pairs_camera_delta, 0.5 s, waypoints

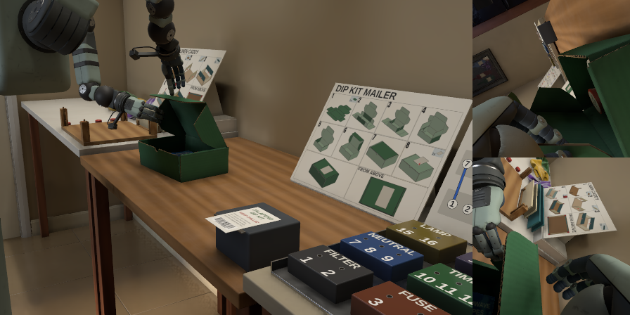R -181 -199 1401, 13 92 36, 1 -37 93, 62, tips 13 2 104, 18 76 105, 4 77 105, -11 77 102. L -240 -117 1517, 89 35 28, -27 -6 96, 0, tips 13 -30 104, 17 -40 104, 4 -41 105, -10 -48 101. Base. Camera 1198, 0 -97 -25

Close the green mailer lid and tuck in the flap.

R: position x=-11 y=-2 z=+15 rotation rx=-0.1 ry=+0.4 rz=-0.2 grip=+1 thumb thumb_x=+0 thumb_y=+0 thumb_z=+0 index index_x=+0 index_y=-1 index_z=+0 middle middle_x=+0 middle_y=-1 middle_z=+0 ring ring_x=+0 ring_y=+0 ring_z=+0 | L: position x=+0 y=+1 z=+0 rotation rx=+0.0 ry=+0.0 rz=+0.1 thumb thumb_x=+4 thumb_y=-17 thumb_z=-6 index index_x=-2 index_y=+17 index_z=-10 middle middle_x=+0 middle_y=+5 middle_z=-3 ring ring_x=+0 ring_y=+0 ring_z=+0 | base forward=+0 left=+0 turn_left=+0.0
